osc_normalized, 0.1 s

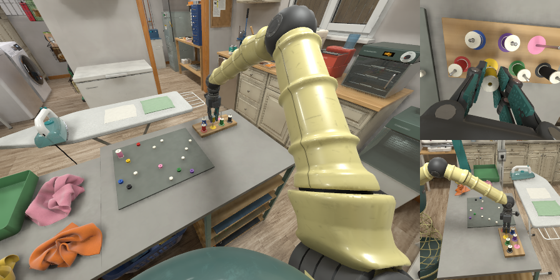R 900 -358 103, 0 0 -100, -5 -100 0, 23. Base. Camera 129 -31 626, 71 -28 -65, -37 -93 0

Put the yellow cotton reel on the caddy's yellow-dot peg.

[0.001, -0.002, -0.079, 0.000, 0.000, 0.000, 0.99, 0.000, 0.000, 0.000]
